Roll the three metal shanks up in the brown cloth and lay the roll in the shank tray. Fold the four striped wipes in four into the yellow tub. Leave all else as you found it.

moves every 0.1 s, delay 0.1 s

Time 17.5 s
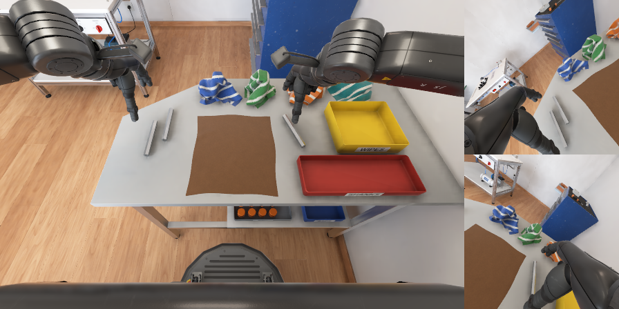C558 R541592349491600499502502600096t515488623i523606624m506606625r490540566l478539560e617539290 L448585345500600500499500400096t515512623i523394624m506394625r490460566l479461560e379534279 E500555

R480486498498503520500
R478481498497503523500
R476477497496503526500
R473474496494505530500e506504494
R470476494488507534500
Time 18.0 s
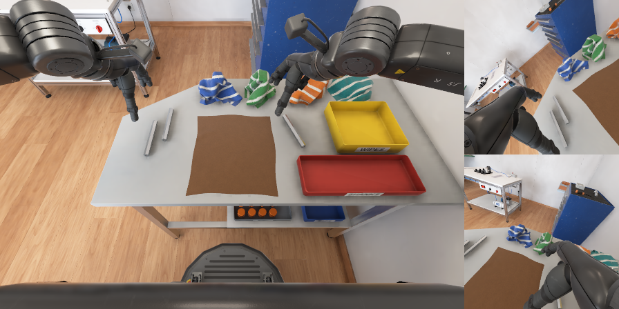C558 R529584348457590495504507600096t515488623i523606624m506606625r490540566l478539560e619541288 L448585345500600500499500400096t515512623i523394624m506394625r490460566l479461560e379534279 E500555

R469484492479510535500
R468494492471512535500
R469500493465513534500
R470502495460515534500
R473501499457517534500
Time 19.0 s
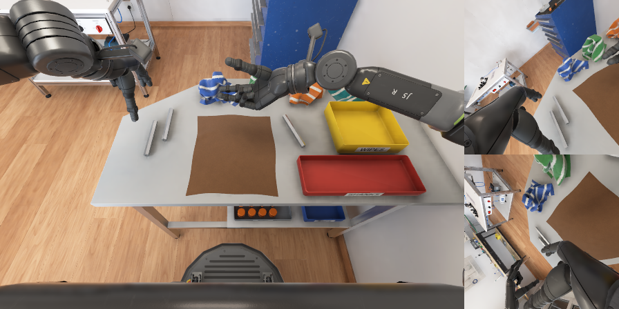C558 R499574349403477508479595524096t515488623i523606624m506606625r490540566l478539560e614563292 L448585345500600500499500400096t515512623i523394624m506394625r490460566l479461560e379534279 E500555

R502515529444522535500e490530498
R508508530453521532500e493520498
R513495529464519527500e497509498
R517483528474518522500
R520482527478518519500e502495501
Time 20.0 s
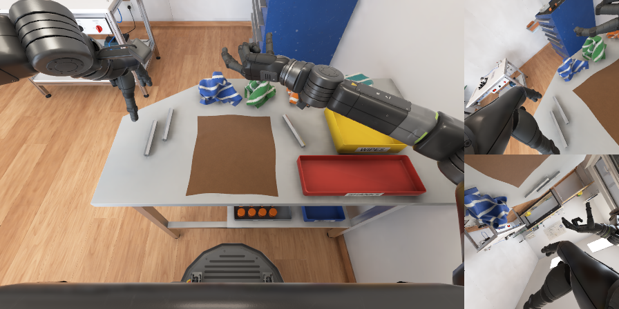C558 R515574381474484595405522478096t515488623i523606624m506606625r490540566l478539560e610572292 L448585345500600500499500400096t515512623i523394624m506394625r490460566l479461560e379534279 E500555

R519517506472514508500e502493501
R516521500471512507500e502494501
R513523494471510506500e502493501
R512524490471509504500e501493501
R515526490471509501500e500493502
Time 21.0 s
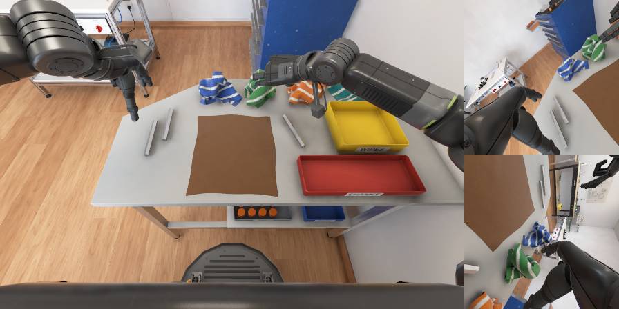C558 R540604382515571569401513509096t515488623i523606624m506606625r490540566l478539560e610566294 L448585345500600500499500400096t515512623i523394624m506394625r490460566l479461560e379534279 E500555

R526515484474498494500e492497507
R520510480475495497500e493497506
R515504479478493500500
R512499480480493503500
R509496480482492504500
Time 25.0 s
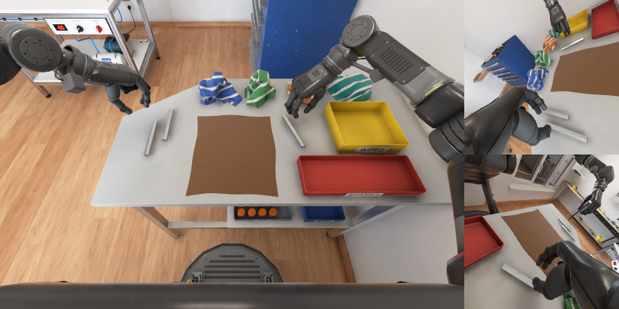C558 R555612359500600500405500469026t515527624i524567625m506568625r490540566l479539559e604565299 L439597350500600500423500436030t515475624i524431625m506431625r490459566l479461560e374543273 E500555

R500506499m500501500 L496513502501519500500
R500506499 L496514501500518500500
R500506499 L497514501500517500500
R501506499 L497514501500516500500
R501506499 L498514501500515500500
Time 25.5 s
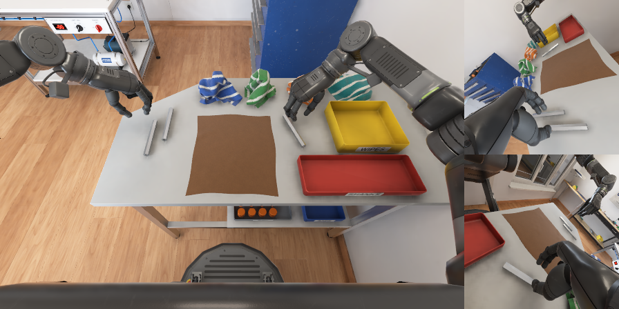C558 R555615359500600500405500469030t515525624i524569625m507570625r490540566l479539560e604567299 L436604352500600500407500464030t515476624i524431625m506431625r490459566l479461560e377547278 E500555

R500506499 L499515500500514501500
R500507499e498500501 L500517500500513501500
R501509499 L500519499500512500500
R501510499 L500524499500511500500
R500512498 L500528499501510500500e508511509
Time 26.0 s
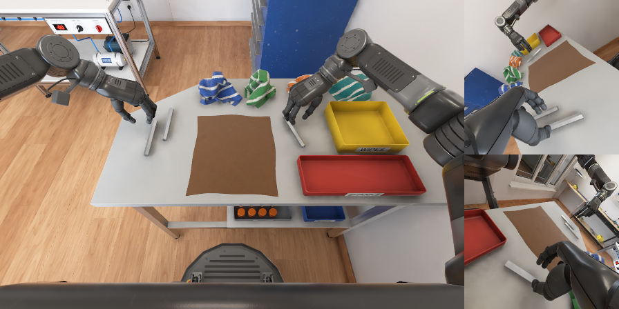C558 R555619359500600500405500469030t515525624i524569625m507570625r490540566l479539560e603568299 L436612352500600500401500486030t515476624i524431625m506431625r490459566l479461560e381552283 E500555

R500511499 L500526499501509500500e509509511
R500509499 L500520499500507500500
R500504499 L501511499
hold
hold
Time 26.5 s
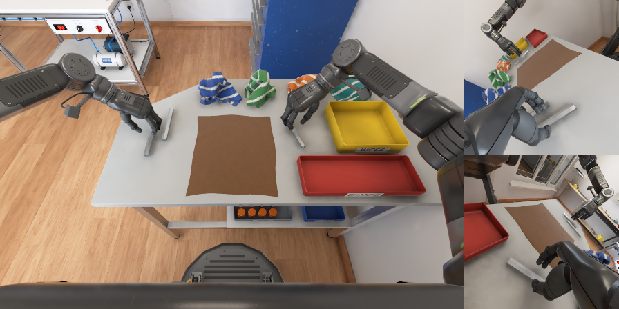C558 R555625359500600500405500469030t515525624i524569625m507570625r490540566l479539560e603570298 L435625352500600500400500501030t515476624i524431625m506431625r490459566l479461560e384557287 E500555

L500498499
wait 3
L500498499
hold
hold
L501498499
hold
hold
R501503499 L500502499
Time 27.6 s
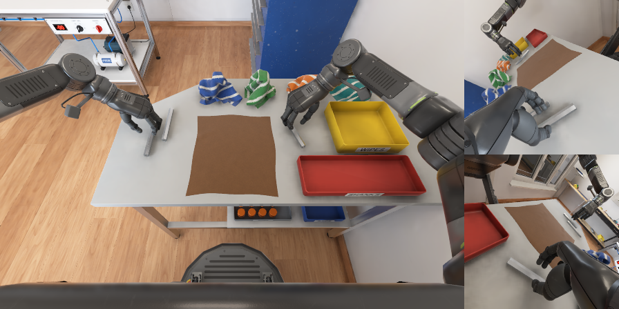C558 R555625359500600500405500469030t515525624i524569625m507570625r490540566l479539560e603570298 L435625352500600500400500501030t515476624i524431625m506431625r490459566l479461560e384556287 E500555

R500506499 L500505499
R500510499 L501509499
R500511499 L501511499
R501512499 L500513499
R501511499 L500512499
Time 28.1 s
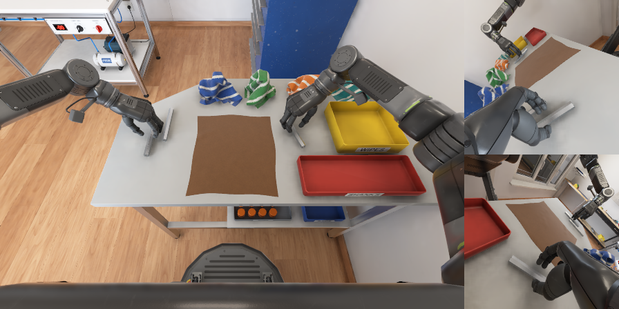C558 R555630359500600500405500469030t515525624i524569625m507570625r490540566l479539560e602572298 L435629352500600500400500501030t515476624i524431625m506431625r490459566l479461560e385558287 E500555

R501510499 L501510499
R500508499 L501507499
L500503499
hold
hold
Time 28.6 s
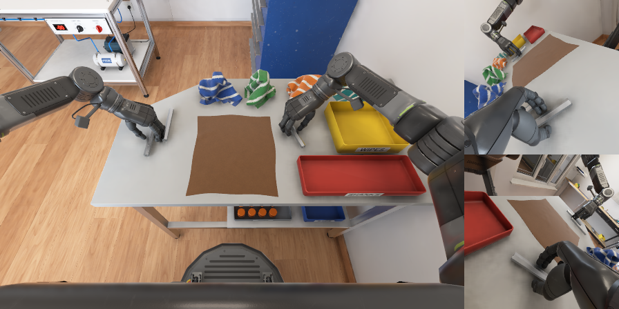C558 R555633359500600500405500469030t515524624i524569625m507569625r490540566l479539560e601574298 L436633352500600500400500501030t515476624i524431625m506431625r490459566l479461560e386561288 E500555

Rt500503500i500498500m500497500 Lt500498500i500503500m500503500
Rt500505500i500496500m500495500 Lt500496500i500505500m500505500
Lt500496500i500505500m500505500
Rt500505500i500496500m500495500 Lt500496500i500505500m500505500
Rt500505500i500496500m500495500 Lt500496500i500505500m500505500
Rt500505500i500496500m500495500 Lt500496500i500505500m500505500
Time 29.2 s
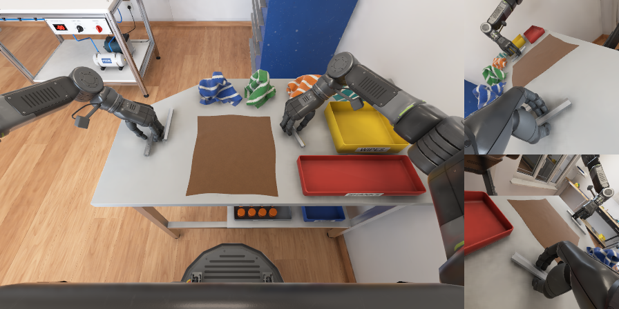C558 R555633359500600500405501469021t515528625i524564625m507563625r490540566l479539560e601574298 L435634352500600500400500501019t515471624i524437626m506437626r490459566l479461560e386561288 E500555

R500501499t500506500i500495500m500495500 Lt500496500i500506500m500505500
Rt500506500i500495500m500495500 Lt500501500i500502500m500501500
Rt500502499i500495500m500500499 Lt501491497i499504498m500504497r500500499l500500499
Rt500508498i500498499m499497498 Lt502480493i498508496m500508495r500500497l500500497
Rt501518494i499494497m499493496r500500498l500500498 Lt503474490i498511495m500511494
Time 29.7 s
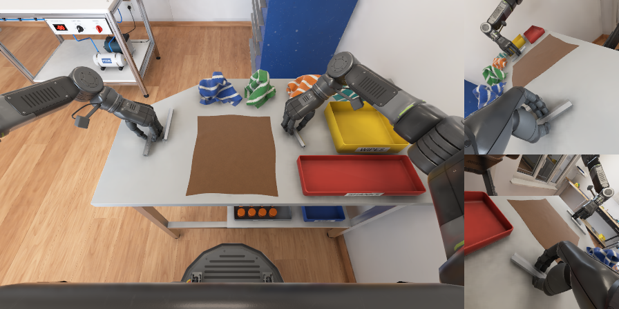C558 R555633359501600501405501469015t516530625i524559626m507559626r490540566l479539560e601574299 L435633352500600500400500501014t515470624i524441626m506441625r490459566l479461560e386561288 E500555

Rt502527490i498490495m499489495r500500497 Li498511496r500500497l501500497
Rt502528489i498489496m499488495r500500497l501500497 Lr500500497l501500497
Rr500500497
Rr500500497l501501497 Lr500500497l500500498
Ri497488496r500500497 Ll500500498
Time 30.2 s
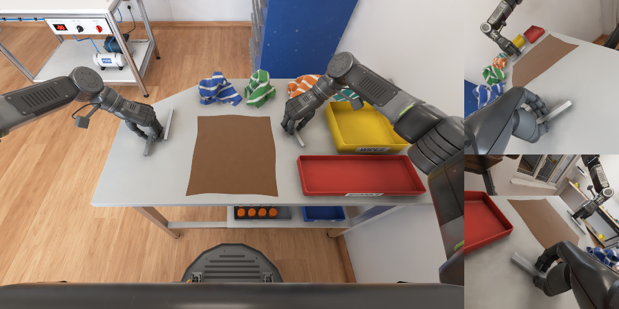C558 R555633359500600500405501469012t515532624i524559625m505558625r490540563l479539557e601574298 L435633352500600500400500501011t515467624i523441625m507441624r490460561l479461555e386561288 E500555

Rr500500497l500500498 Lr500499497l500500498
Rr500500497l500500498
R500497499 L501496500r500499498l500499498
R500489499 L501489500
R500481499t503525490r500501498l500501498 L501483499
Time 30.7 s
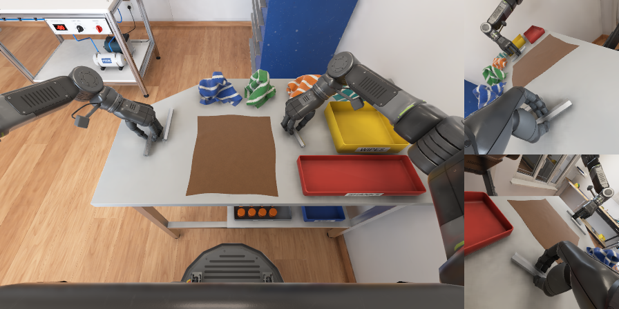C558 R555633359500600500405500469009t515534624i523558625m505558625r490540558l479540553e601574298 L436633352500600500400500501011t516467623i523441625m507441624r490459557l479460552e386561288 E500555

R500478498t502517493i499491496 L500480499i498512496r499499499l500499499
R500480498500501500500t502509497i500495498m501495498r500501499l500501499 L500482499
R499485498500502500500t502509497r499502500l500501500 L500486499
R496490497500504500500t499490504i501503502m501504503r500500509l500498508e505494499 L500491498500498500500
R492492496500507500500t499495504i501500502m500500503r500499509 L501492498500497500500
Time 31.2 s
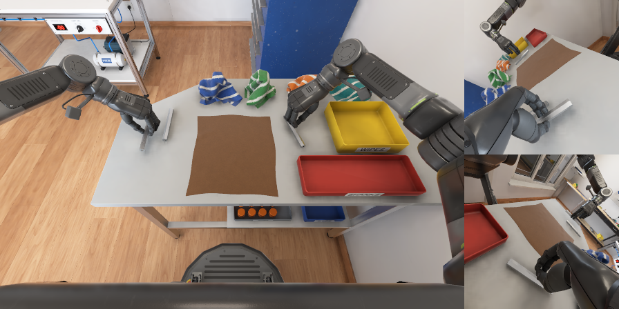C558 R555625359500600500405500470000t516546620i523554624m506551623r490541557l478541551e603571298 L435626352500600500400500501011t516467623i523441625m507441624r490458556l478459551e384558287 E500555

R489492494500510500500i500498501m500499502 L501493497500496500500
R486492492500512501500t499502501i500495500 L501493496500495500500e496493497
R488494493500510501500t500504499i499497499m500497499 L500495496500495500500
Rt501514494i498493497m499492496r500500498l501500498 L500497498
Rt502518492i498492496m499491495r500500497
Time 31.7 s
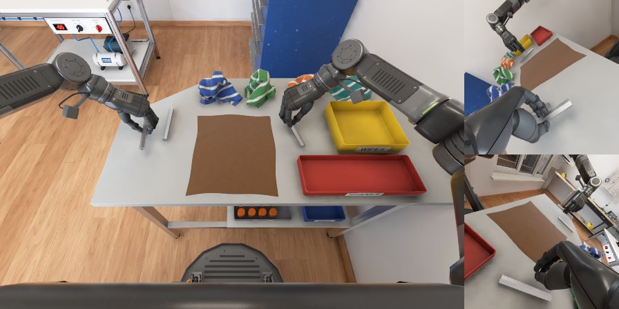C558 R549621356500600500401500486000t515542624i523552625m506551625r490540566l478539559e608570295 L435622351500600500400500493011t516467623i523441625m507441624r490458556l478459551e382555285 E500555

Rt501508497i499496499m500496498l501501497
R500499499t500502500i500499500m500499500r500500497l501501497 L500498499
Rr500500497
Rt500502499l500501498
Rr499501499
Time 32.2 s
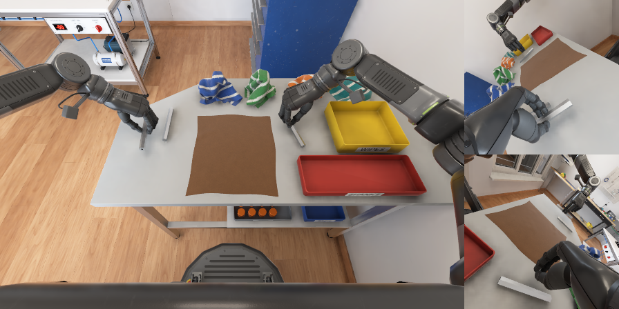C558 R549621356500600500401500486000t515542624i523552625m506550626r491540561l479540555e608570295 L435622351500600500400500493011t516467623i523441625m507441624r490458556l478459551e382555284 E500555

Rt500503499
R502500500500499500500i500499500m500499499l500500501
R505501501500497500500t500496501i500505501m500506500r500500502
R508503503500495500500t500487501i502513501m500515501r500499503l501499504 Lt502478492m499510496r500499499l500499500
R511505505500493500500t500483500i500512499m500515500r500498503l500499504
R511507506500492500500t500486500i500513500m500513500r500499503l500498503
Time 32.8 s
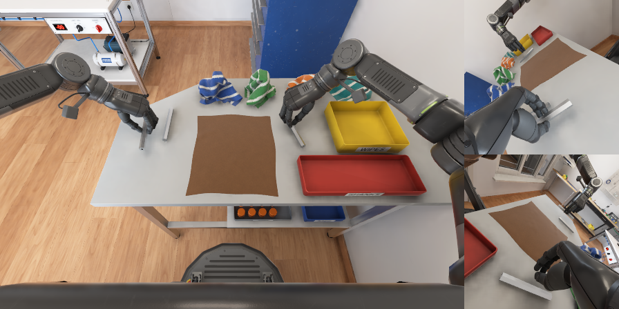C558 R551622357500600500401500483004t515538625i524557626m506556625r490540562l479540556e607570295 L435622351500600500400500493011t515467623i523441625m507441624r490458556l478459551e382555284 E500555

R511508506500493500500l500500502
R509509504500494500500l501500501
R506509502i500501500r500501501
R503510500r500501501
R501510499
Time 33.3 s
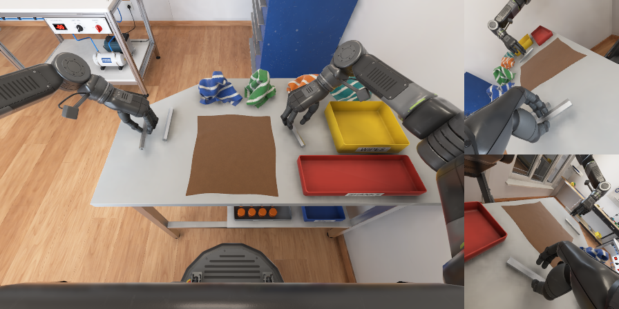C558 R555626360500600499404499472030t515524625i524569626m506569626r490539565l479539559e602571298 L435622351500600500400500493011t515467624i523441625m507441625r490457556l478458551e382555284 E500555

R501512499
R500512499
R500512499
R500509499
R501506499
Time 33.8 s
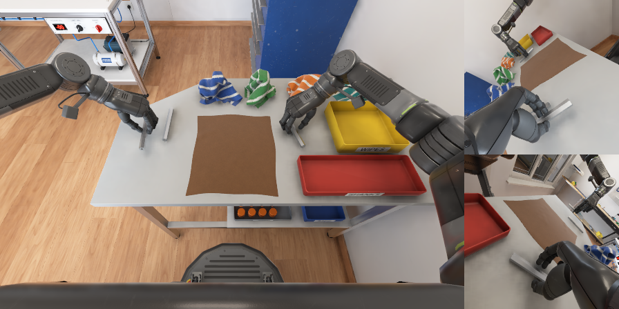C558 R556633360500600499404500472030t515524625i524569626m506569626r490540566l479539559e601574298 L435622351500600500400500493011t515467624i523441625m507441625r490457556l478458551e382555284 E500555

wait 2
R501504499t499501500
hold
Rt499502500i500497500m500498500
Rt499505500i500494500m500495500
Rm500495500
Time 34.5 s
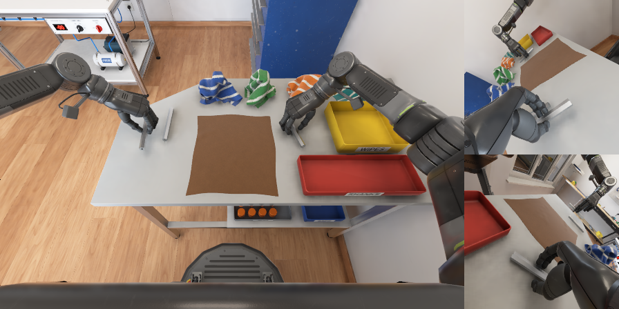C558 R556633360500600500404500472030t516524624i524569626m506569625r490540566l479539559e601574299 L435622351500600500400500493011t515467624i523441625m507441625r490457556l478458551e382555285 E500555

Rt499506500i500493500m500495500
Rt499506500i500493500m500495500
Rt499507500i500493500m500495500
Rt499508499i499492499m500494500
Rt499509499i499492499m500494500
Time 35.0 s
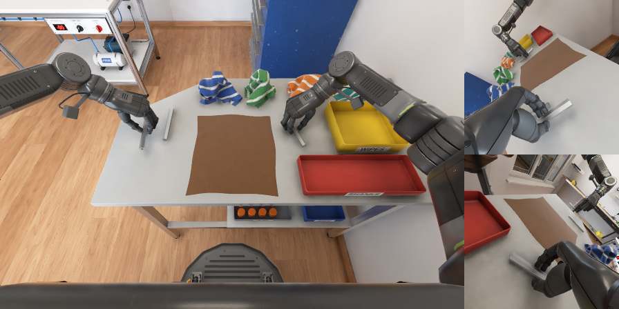C558 R556633360500600500404500472019t516527625i524560626m506561626r490540566l479539559e600574299 L435622351500600500400500493011t515467624i523441625m507441625r490457556l478458551e382555285 E500555

Rt499505499i500498500m500494500
Rt500513497i499495498m500496498
Rt501524492i498491496m499493495r500500497l500500498
R500505498t503534487i497486494m499489493
Rr500500497l501500497
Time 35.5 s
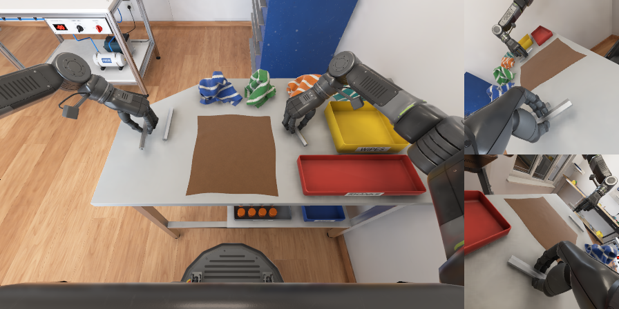C558 R556633360501600500404501472013t515528625i524556626m506557625r490540565l479539559e601574299 L435622351500600500400500493011t515467624i523441625m507441625r490457556l478458551e382555285 E500555

Ri497485494m499487494r500500497
Rt503532487l501500498
Rr500500497l500500498
hold
Ri495486494r500501497l500500498
hold
R499504498r500501498l500501498
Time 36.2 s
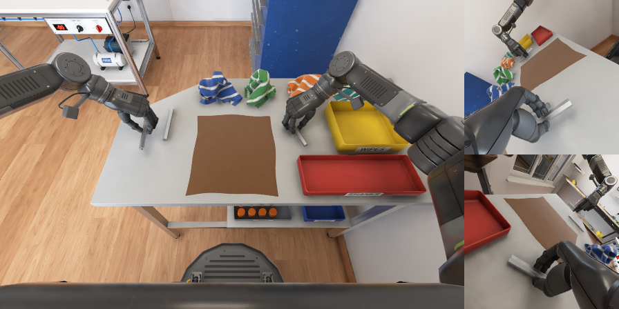C558 R556633360500600500404500473012t515529625i525555626m506556625r490540559l479539554e601574299 L435622351500600500400500493011t515467624i523441625m507441625r490457556l478458551e382555285 E500555

R499503498
R499501498
R499500498r499501499l500501499
R499498498
R500496498
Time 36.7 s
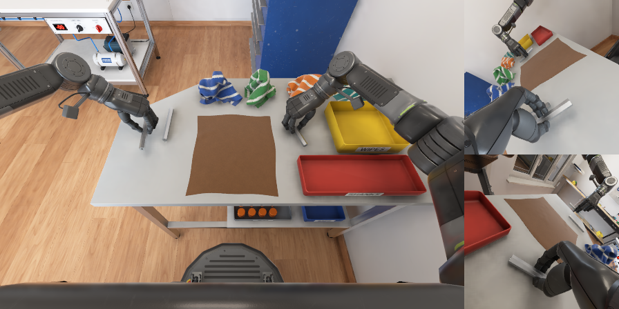C558 R556633360500600500404500472011t515530625i523556626m506557625r490541557l478541552e601574298 L435622351500600500400500493011t515467624i523441625m507441625r490457556l478458551e382555285 E500555

R500493498r500501499l500501499
R500490499
R500487499
R500486499 Lt501478492i499511496
R501488499
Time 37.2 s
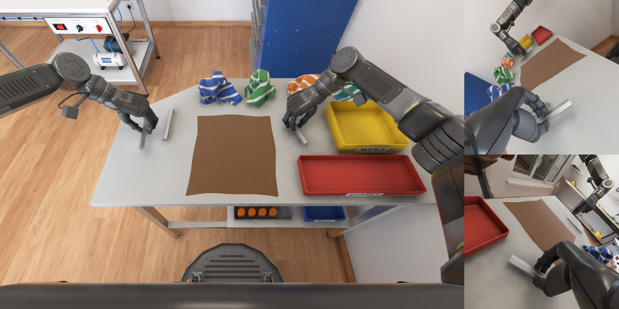C558 R556630360500600500404500472010t515531625i523556626m506557625r490542556l478542551e602573298 L435622351500600500400500493011t515467624i523441625m507441625r490457556l478458551e382555284 E500555

R501491499
hold
R500497499
Rt503517493i498489496m500494497r500501500
Rt500491504i501503502m501505504r500499505l501498504
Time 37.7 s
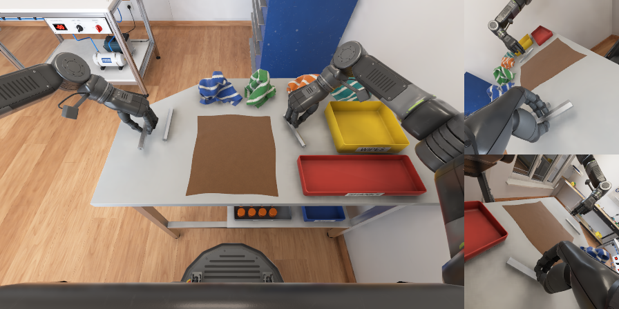C558 R556626360500600500404500472000t515545621i523551624m505549622r490542556l478542551e602572298 L435622351500600500400500493011t515467624i524441625m507441625r490457556l478458551e382555284 E500555

Rt499495504i501499501m501501503r500498510l501497509 L501499499
Rt499498502 L503499497500498500500
Rt500503501 L507500495500495500500
Rt501508497i499495498m500496498r500500501l500500501 L507499494500495500500
Rt502519492i497491496m499491495r500500497l500500497
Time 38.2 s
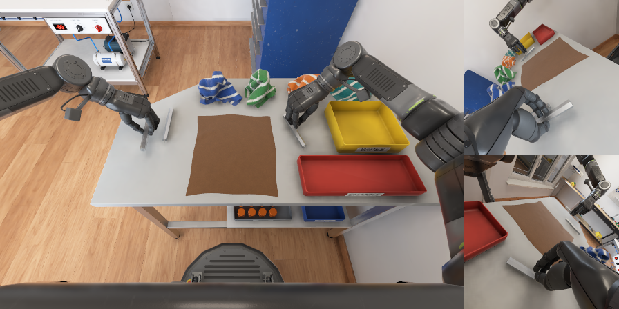C558 R556626360500600500404500472000t515541625i524551626m506551625r490540566l479539560e602572298 L437623350500600500401500489011t515467624i524441625m507441625r490457556l478458551e381555284 E500555

Rt502521491i497490496m499490495l501500497
Rt501511496i498495498m499495498r500500497l501501497
Rt500501500i499499500m499499500r500500497l501501497 L503499498500498500500
Ri500499500 L506499495500496500500
Rr500501497l500500498 L510499492500492500500t503478492m499511495
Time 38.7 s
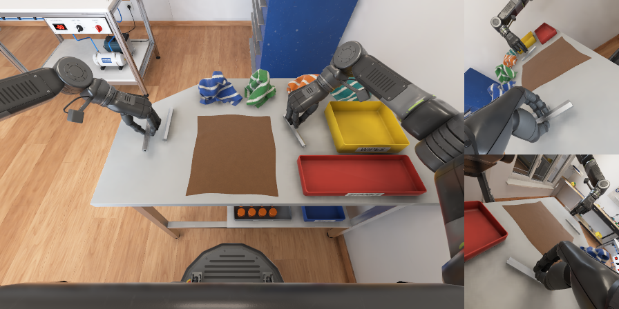C558 R556626360500600500404500472000t515542624i524551626m506550625r490540561l479540555e602572298 L438623349500600500401500486011t515467624i524441625m507441625r490457556l478458551e381554283 E500555

Ri500498499l500501499 L514499490500489500500
Rr500501500 L518500489500487500500
Rl500500501 L520501488501485500500
L522501487501484500500
L523501487500483500500
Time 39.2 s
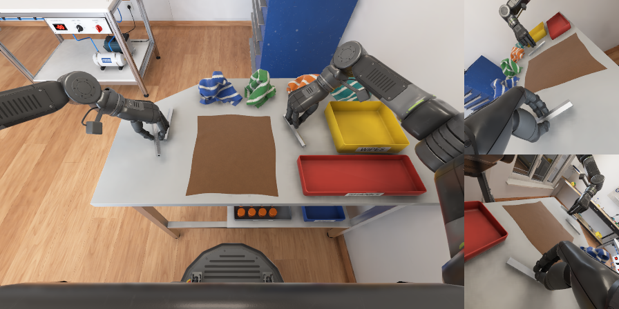C558 R556626360500600500404500472000t515542624i524550625m506550625r490542560l479541554e602572298 L446624344500600500406500465011t515467624i524441625m507441625r490457556l478458551e378553280 E500555

Rt500503499i499498499 L523500489500483500500e502489504
L523501490500483500500e504489507
L523501491500483500500e505493508
L524501492500482500500e507499510
L525501493500481500500e509506512
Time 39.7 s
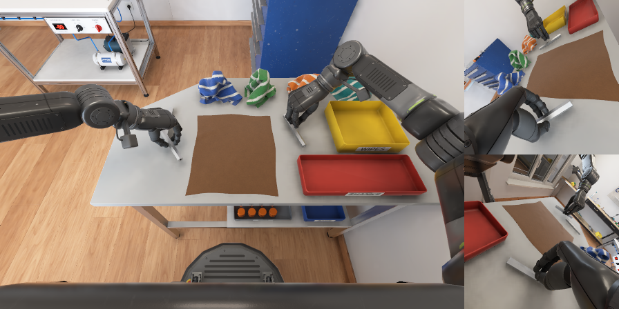C558 R556626360500600500404500472000t515542624i524550625m506550625r490542560l478540555e602572298 L457624339500600500420500440011t515467624i524441625m507441625r490457556l478458551e379549281 E500555

L526502493500480500500
L527502493500480500500
L528501494500480500500
L529501495500479500500
L529502495501479500500
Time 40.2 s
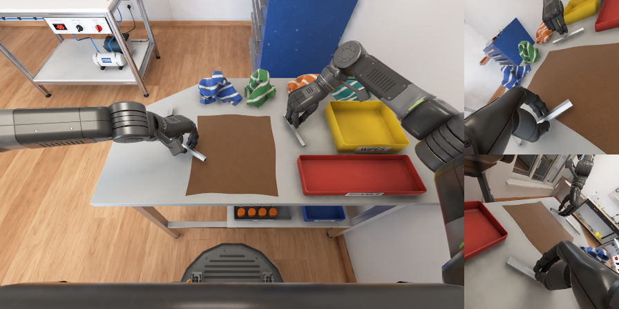C558 R556626360500600500404500472000t515542624i524550625m506550625r490542560l478540555e602572298 L469626336499600499442499418011t515467624i524441625m507441625r490457556l478458551e385554288 E500555

L528503495501481499500
L527503495500482499500e530514523
L526502495500483500500e532511523
L524502496500485500500
L522502497500488500500t504478491
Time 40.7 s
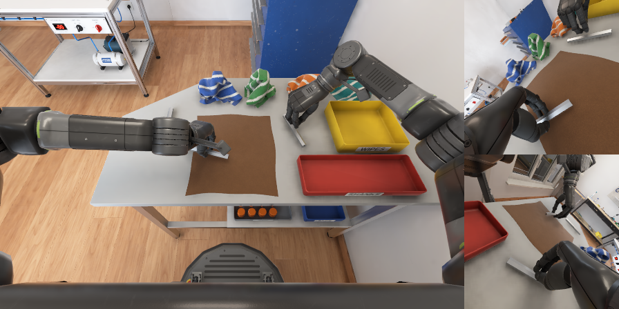C558 R556626360500600500404500472000t515542624i524550625m506550625r490542560l478540555e602572298 L485627334500600500475500403011t515467624i524441625m507441625r490457556l478458551e399562300 E500555

L520503498500490500500
L519503498500492501500
L518503498500494501500
L517503499500494500500
L516504499501494500500
